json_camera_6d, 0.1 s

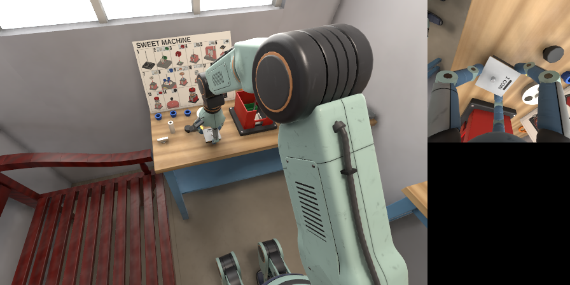R -9 -36 761, -3 54 84, -27 -81 51, 62, tips 0 -38 146, 34 19 146, -35 20 146. Base. Camera 619, 0 -62 -79
{"arm": {"position": [-0.009, -0.036, 0.761], "rotation": [-0.962, 0.216, -0.169, -0.273, -0.813, 0.515], "gripper": 0.062, "thumb": [0.000, -0.038, 0.146], "index": [0.034, 0.019, 0.146], "middle": [-0.035, 0.020, 0.146]}, "base": [0.000, 0.000, 0.000]}

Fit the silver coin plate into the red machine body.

{"arm": {"position": [-0.005, -0.050, 0.749], "rotation": [-0.954, 0.236, -0.184, -0.290, -0.881, 0.375], "gripper": 0.047, "thumb": [0.000, -0.028, 0.144], "index": [0.019, 0.012, 0.142], "middle": [-0.020, 0.012, 0.142]}, "base": [0.000, 0.000, 0.000]}
